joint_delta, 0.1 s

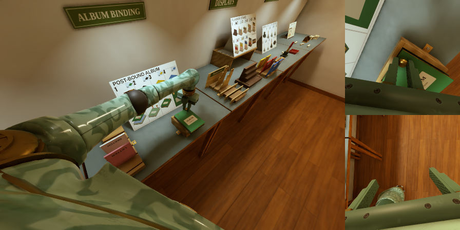R joints 53 120 -22 132 -100 93 11, 304 -433 421, 42 -10 -90, -21 -98 1, 110. L joints 67 13 -57 48 89 -110 -124, 593 169 89, 0 -1 -100, -14 -99 1, 19. Torso joints 417. Base. Head 26 49. Camera 111 34 591, 60 28 -75, 43 -90 0

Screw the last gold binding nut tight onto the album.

R499499502500500500501500 L501498504493498499240481 B500500500 E500500
